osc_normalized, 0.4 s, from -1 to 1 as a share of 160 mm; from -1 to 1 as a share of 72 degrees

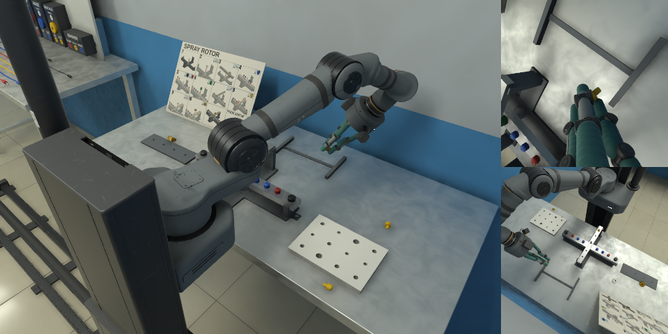R 635 -41 106, -14 54 -83, 94 -19 -28, 18. Base. Camera -276 -479 777, 61 51 -61, 64 -77 -1

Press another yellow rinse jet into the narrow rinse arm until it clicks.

[-0.298, 0.326, 0.135, 0.160, 0.249, -0.153, 0.86, 0.000, 0.000, 0.000]
